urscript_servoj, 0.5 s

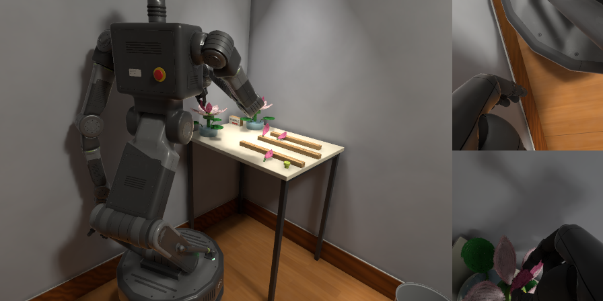R joints 45 14 -55 108 33 -83 6, 430 44 947, 15 -10 -98, 54 84 0, 15, tips 15 26 124, 15 66 125, 7 45 62, -10 43 55, -22 42 50. L joints -24 13 -29 32 -13 -13 43, -154 289 415, -67 10 -73, -74 -3 67, 96, tips 15 12 123, 21 -106 124, 4 -106 125, -13 -107 122, -28 -104 102. Torso joints 353. Base. Camera -910 -615 1256, 87 33 -36, 37 -93 3
servoj([0.7830, 0.2367, -0.9540, 1.8809, 0.5838, -1.4415, 0.0962]) # right
rq_move(216) # right
set_thumb([0.015, 0.026, 0.124]) # right
set_index([0.015, 0.066, 0.125]) # right
set_middle([0.007, 0.045, 0.062]) # right
set_ring([-0.010, 0.043, 0.055]) # right
set_little([-0.022, 0.042, 0.050]) # right
servoj([-0.4118, 0.2336, -0.5148, 0.5661, -0.2258, -0.2244, 0.7463]) # left
rq_move(0) # left
set_thumb([0.015, 0.012, 0.123]) # left
set_index([0.021, -0.106, 0.124]) # left
set_middle([0.004, -0.106, 0.125]) # left
set_ring([-0.013, -0.107, 0.122]) # left
set_little([-0.028, -0.104, 0.102]) # left
set_torso([0.353])
set_base([0.000, 0.000, 0.0000])

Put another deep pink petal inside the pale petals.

servoj([0.7772, 0.2384, -0.9613, 1.8822, 0.5692, -1.4333, 0.0962]) # right
rq_move(255) # right
set_thumb([0.016, 0.039, 0.121]) # right
set_index([0.017, 0.054, 0.121]) # right
set_middle([0.007, 0.044, 0.063]) # right
set_ring([-0.010, 0.044, 0.055]) # right
set_little([-0.022, 0.041, 0.051]) # right
servoj([-0.4116, 0.2340, -0.5160, 0.5667, -0.2241, -0.2252, 0.7457]) # left
set_base([0.000, 0.000, -0.0003])
